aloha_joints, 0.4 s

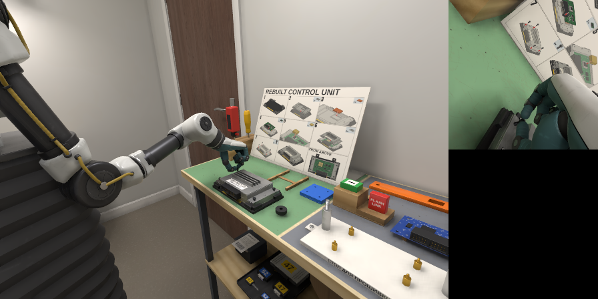R joints 11 4 90 -18 -61 11, 520 -326 37, 5 -26 -97, 97 -20 11, 0, tips 17 35 106, 19 55 107, 6 43 68, -10 41 61, -22 40 55. Torso joints 442. Base. Camera -78 -693 356, 78 54 -32, 55 -83 -9
[0.201, 0.078, 1.566, -0.306, -1.070, 0.200, 0.00, 0.017, 0.035, 0.106, 0.019, 0.055, 0.107, 0.006, 0.043, 0.068, -0.010, 0.041, 0.061, -0.022, 0.040, 0.055, 0.442, 0.000, 0.000, 0.000]

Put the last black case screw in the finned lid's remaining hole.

[0.201, 0.078, 1.556, -0.308, -1.060, 0.204, 0.00, 0.017, 0.037, 0.105, 0.019, 0.053, 0.106, 0.006, 0.044, 0.069, -0.010, 0.041, 0.061, -0.022, 0.040, 0.055, 0.442, 0.000, 0.000, 0.000]
